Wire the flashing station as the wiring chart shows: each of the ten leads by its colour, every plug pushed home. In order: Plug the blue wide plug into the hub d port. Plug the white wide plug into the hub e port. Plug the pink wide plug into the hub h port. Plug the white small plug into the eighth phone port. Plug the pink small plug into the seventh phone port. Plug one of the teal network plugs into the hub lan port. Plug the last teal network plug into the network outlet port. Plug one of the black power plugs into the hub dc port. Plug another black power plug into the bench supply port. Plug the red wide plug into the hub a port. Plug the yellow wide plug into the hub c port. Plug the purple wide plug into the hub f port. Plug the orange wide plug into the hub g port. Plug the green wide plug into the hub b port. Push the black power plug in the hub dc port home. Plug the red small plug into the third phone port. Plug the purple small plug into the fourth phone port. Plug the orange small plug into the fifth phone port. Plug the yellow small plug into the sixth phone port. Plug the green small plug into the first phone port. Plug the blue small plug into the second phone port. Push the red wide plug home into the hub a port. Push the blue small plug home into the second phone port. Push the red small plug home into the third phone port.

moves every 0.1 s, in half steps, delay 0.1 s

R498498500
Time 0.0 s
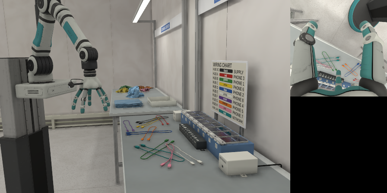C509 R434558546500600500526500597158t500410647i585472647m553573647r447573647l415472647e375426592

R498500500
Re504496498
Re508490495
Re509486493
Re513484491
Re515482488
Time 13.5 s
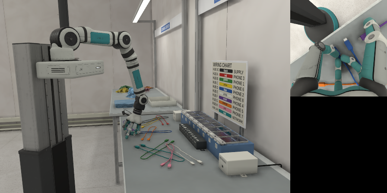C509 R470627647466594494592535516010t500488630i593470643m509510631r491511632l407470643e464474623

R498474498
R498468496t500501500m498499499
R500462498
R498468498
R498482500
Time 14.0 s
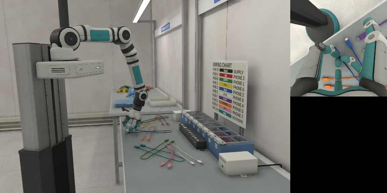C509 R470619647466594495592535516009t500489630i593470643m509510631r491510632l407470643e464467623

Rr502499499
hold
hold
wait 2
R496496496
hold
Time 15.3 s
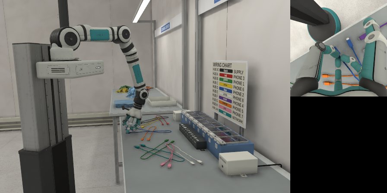C509 R471618646465593489589537526009t500489630i593470643m509510631r491510632l407470643e464467623

R514500495498454504500
R514500495496452504500
R516498494496452504500
R514498495496452504500
R514498495494452505500
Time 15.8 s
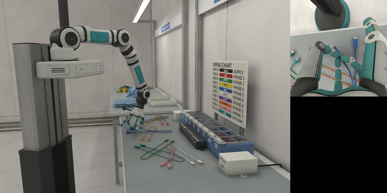C509 R476618645468591474570541559009t500489630i593470643m509510631r491510632l407470643e462471625

R514498495494454503500
R514498495494454503500
R514498495494452503500
R514498495494452501500
R511498493494452501500
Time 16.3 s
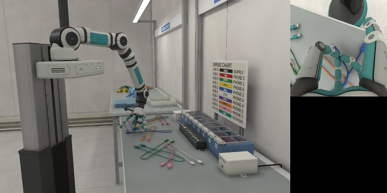C509 R481618643481588457535547581009t500489630i593470643m509510631r491510632l407470643e458475629

R511498493494454501500
R513500493494454501500
R514500495494452499500
R512498495494452499500
R511496493496452498500
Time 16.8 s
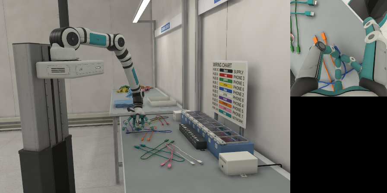C509 R485618642502586448495552585009t500489630i593470643m509510631r491510631l407470643e454476632

R513498491496452496500
R515498490494454497500
R521498490496454496500
R533498487498452496500
R542498482498452498500
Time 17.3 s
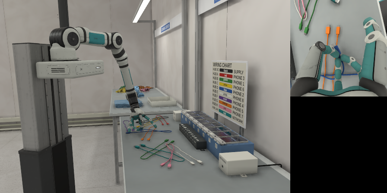C509 R491618640527583451459556572009t500489630i593470643m509510631r491510631l407470643e451473634

R552498477500452498500r502500499
R560498474500452498500
R564498474500452498500
R564498474500452500500
R564498474500452500500
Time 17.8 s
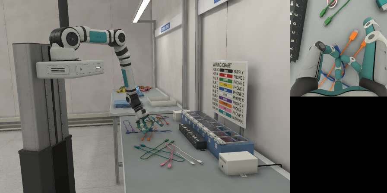C509 R509618634549582470430557542009t500489630i593470643m509510631r491510631l407470643e460469627

R566498473502452498500
R570498471502452498500
R573498471502454498500
R575498471502454500500
R574500473500456500500
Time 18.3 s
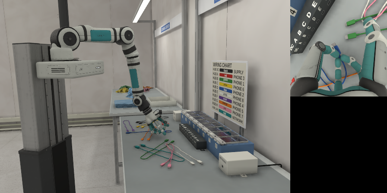C509 R527618628557582493419557510009t500489630i593470643m509510631r491510631l407470643e471468616

R566502477500468498500
R555504489502482498500
R544508498502492500500
R536510502
R522504502
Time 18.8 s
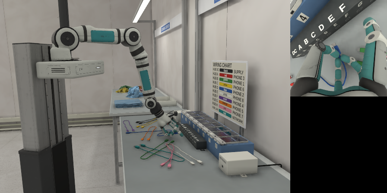C509 R544620624556582507418557489009t500489630i593470643m509510631r491510631l407470643e479472603

hold
hold
hold
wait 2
R500498500
R504502500500498498500
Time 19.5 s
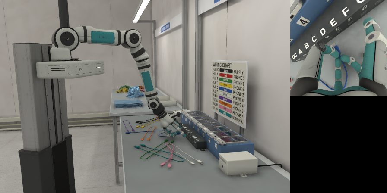C509 R547621625556582507418557489009t500489630i593470643m509510631r491510631l407470643e480474603

R506506499500496498500
R508508499500494500500
R508510501
R508508501502496500500
R508508501502494500500
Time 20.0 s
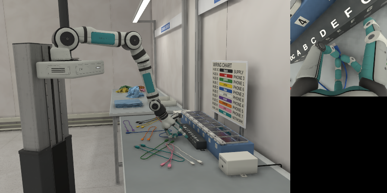C509 R550624625556582509419557486009t500489630i593470643m509510631r491510631l407470643e481478601

R510508501500494500500
R508508499
R504502500500498500500
hold
Ri500499500
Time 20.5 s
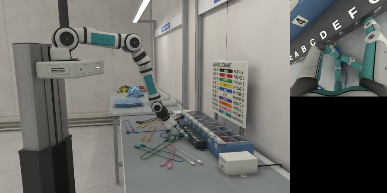C509 R551625626556582511419557484008t500489630i593470643m509509631r491509631l407470643e481480600

hold
hold
Rt500499501i503498498m498500500r502501500l495498497
Rt500498502i511495493m499501501r501502501l486496491
R504504500t500497503i517494488m500502502r501502502l486496491
R506506501t500497502i513495491l488496491
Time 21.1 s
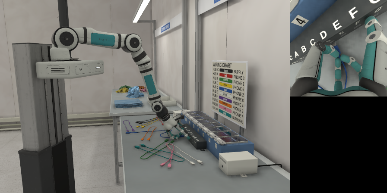C509 R551625626555583511419556484009t500488631i598469640m509509631r491509631l399467638e481480600

Ri510496492m499503502r501503502l491497493
Ri506497495
Ri505498496l496499497
Rr500503502
Rm498503502
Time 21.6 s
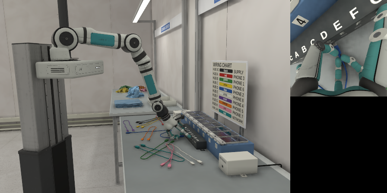C509 R552625626555583511419556483011t500486633i613463629m509510632r492510632l387464629e481480600

R504508500502500496500i499500501r500503502
hold
R504508500r500503502
Rm498503501
R506506499r501504502
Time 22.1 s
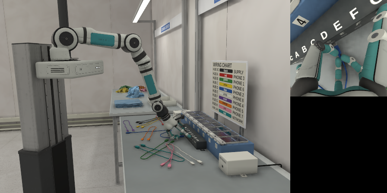C509 R552625626555583511419556483012t500486633i613463629m509511633r492511633l387464629e481480600

R508504501m498504501
R510504501i499500501
R512504501m497502501r501503501
R512504501501500494500
R514504501501502494500m497501500r501501500
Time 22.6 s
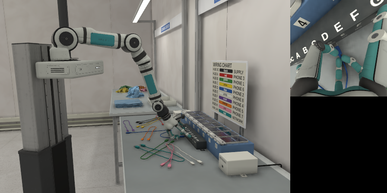C509 R553625626555583511419556484014t500486633i613465629m509513634r492513634l387464629e481480600

R516504500501502492500m497500500
R516502500503502490500i498498500m497500499r501500500
R516500500503504490500i498497500m498499499
R518500500501504490500i500496498r501498500
Ri502496497m498497498r502498499
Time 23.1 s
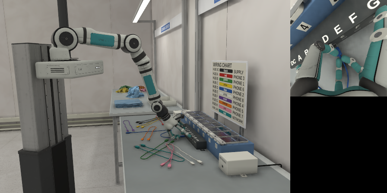C509 R554624626559580509421560488016t500486633i610465631m508515634r491514634l387464629e481481601

Rm498496498r502497498
Ri502496497
Ri502498498m498496498r503497498
Ri502499498m498496498
R514500501503500494500m498495498
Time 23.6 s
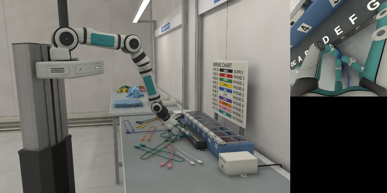C509 R554624626560579509422561488015t500486633i614461627m508513633r490513633l387464629e480481601

R516498500503502492500i498502502
R518496500503502490500i498503503r504497498
R520496500503502490500m498494498r504496498
R520496502501502492500
hold
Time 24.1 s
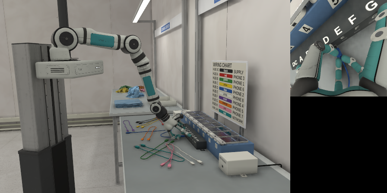C509 R554624626563577509424564490015t500486633i613463629m509513633r491513633l387464629e480482602

R522496502501500494500m497493497r505495497
hold
Rr505494497
R520496500m497492497
R516498500502500498500r505494496
R510500501500500502500m497492496r506494496
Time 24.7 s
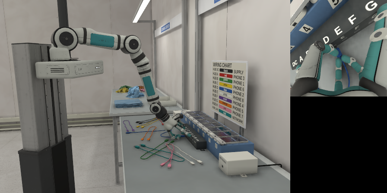C509 R554624626564577509424564489015t500486633i613463629m509513633r491513633l387464629e480482602

R506500499501500506500
R502500500501500506500r506495496
R496498498499500506500
R494498499499500506500r506498497
R494498499m496498498
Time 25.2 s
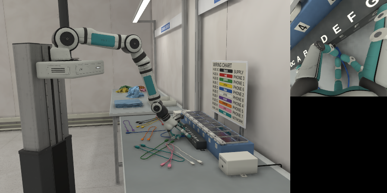C509 R553625626558581508420559489010t500486633i613464629m509508632r492508632l387464629e481481601

R496498498500500502500r505501498
Rm496500498
Rr505502498
Rm495501498r504502498
Rr504503499
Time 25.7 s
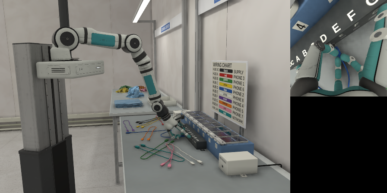C509 R553625626557582508419557489009t500486633i613464629m510508632r492508632l387464629e481480601

Rm495502499
Rm495502499r504503499
R496494496
R491490495
R494488497m495501498
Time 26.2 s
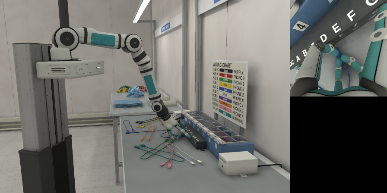C509 R553625626556582508419557489012t500486633i613464629m509511633r491511632l387464629e481480601

Rr505501498
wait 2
Rr505500498
hold
R500496496r505499498
R502494496
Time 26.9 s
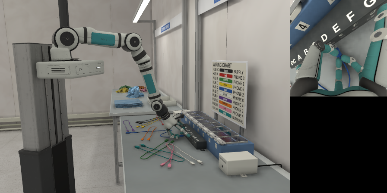C509 R552624625557582508419557489014t500486633i613464629m509512633r491513633l387464629e481478601

R504494496m494499497
R504494498r506499498
R504496500
R506496499500500498500r506498498
R504496498502500496500m494498497
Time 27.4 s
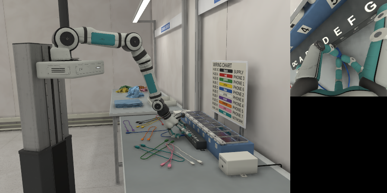C509 R554623625557582508419557489013t500486633i613464629m509512633r492512633l387464629e481478601

R504496500501500492500
R506494501501500490500
R508494501501502492500
Rr505497497
Rm494497496
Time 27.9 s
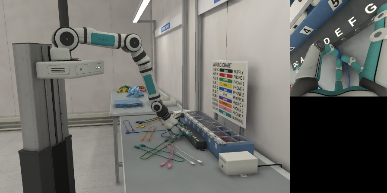C509 R555623625561579508422562490014t500486633i613464629m509513633r492513633l387464629e481480601

Rr506496497
hold
R506494499502500496500m494496495r506495496
R506494499501500492500
R508494499501500488500
R508492501503500486500r506495496
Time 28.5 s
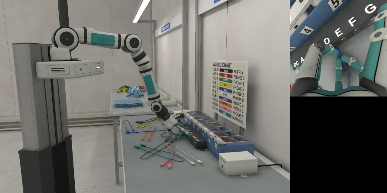C509 R555623625563577509423563490014t500486633i613464629m508512633r491513633l387464629e480480601

R512492501503500488500m494496495
R516492500501500492500r506494496
R522492502m494495495
R522492502
R520494502
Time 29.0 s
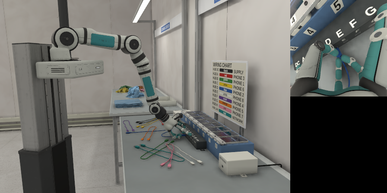C509 R556623626568573509428568490014t500486633i613464629m508512633r491513633l387464629e480482602

R520496502r507494496
R522496502
Rm494495496
Rr507494497
hold
Rm494495497
R516494500t500496500m496499497r505497498
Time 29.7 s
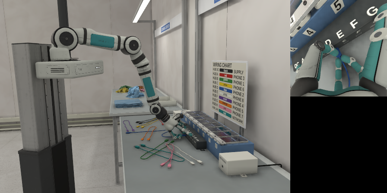C509 R556623626568573509428568490013t500486633i613464629m508512632r491512632l387464629e480483601

R502496498t500493500m499502498r502501498
R494496499t500490500m502507498r499505499
R496494496m503508498r498507499
R498490496t500495500m504508499r498508499
R500488498t500497501m504505502r497507500
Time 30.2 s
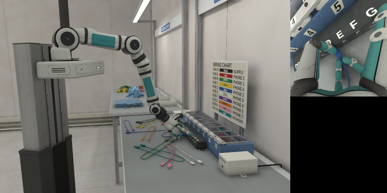C509 R557623625569572509428569490026t500476632i613464629m510518630r489516631l387464629e480482602

R500484500t500498500m504502502r498505500
R498476500t500499500m502500503r497502502
R492472499t500501500r498500502
R482470496t500501500
R473470495r499499501
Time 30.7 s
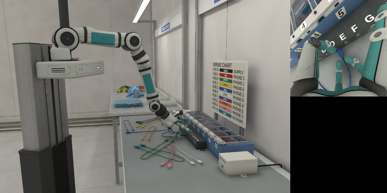C509 R556617625569572509428569490035t500475633i613464629m514520633r486521632l387464629e480478602

R471470495r500499500
R475478494
R486488497
hold
hold
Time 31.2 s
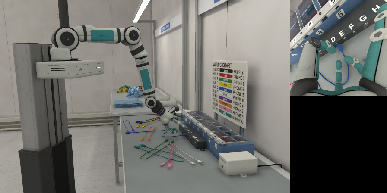C509 R550612625569572509429569490034t500475633i613464629m514520633r485521633l387464629e479470603

R486486481500514500500t500501500m499498500r501499500
R474472464500530502500t500501499m499498499r501499499
R472468459500542504500t500504498i497501503m498497498r502497498l502500502
R472474461500554504500t500501500i500499500m500499500r500499500l500499500
R477482466500558504500t500502499i498500502m499498499r501498499l501500501
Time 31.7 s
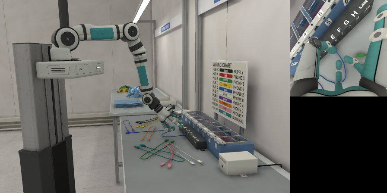C509 R546607617567573493427568509029t500477631i612464630m513518632r487519632l388464630e478464605

R482492476500556504500t500499501i499500500m501501501r499500501
R486496479500558504500i501500499r500500501l499500499
R486498481501560506500
R486498479503562506500i503499497
R484498477502566504500i504499497
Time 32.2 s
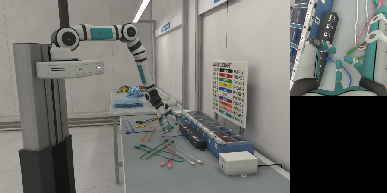C509 R541606609548577457444564552030t500477632i611464631m514519633r486519633l389464630e474466610

R484498475502570504500
R486498475504572504500i502500498
R485498473506572503500i501500499
R485498473506572503500
R485496473506572501500
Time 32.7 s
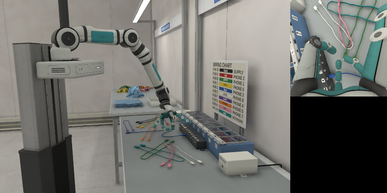C509 R536606603513580441483560578030t500477632i613464629m514519633r486519633l389464631e477472608

R485496471506570501500
R485498469506570499500
R485498471504572500500
R483498472504572500500
R485496469506570497500
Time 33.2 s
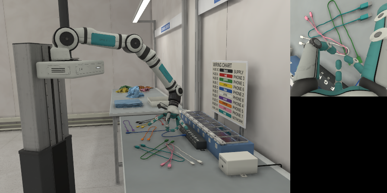C509 R532606596474583450538556573030t500477632i613464629m514519633r486519633l389464631e482481598

R485498467506570495500
R483498468504570496500
R481498470504570496500
R483496470504572496500
R483496468504572496500
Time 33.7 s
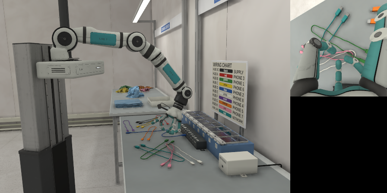C509 R527606589453586480579551533030t500477632i613464629m514519633r486519633l389464631e487479584

R481498468501570494500
R481496470499570494500
R479496470499570494500
R479498470499570494500
R479498470499570494500
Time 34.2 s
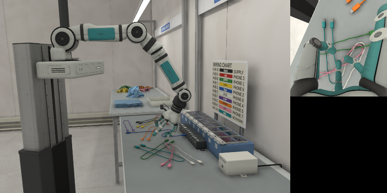C509 R522606581456589513585546474030t500477632i613464629m514519633r486519633l389464631e490469569

R481498470499570494500
R481496470498570496500
R479496470496570496500
R477498472496570496500
R477498472496570496500
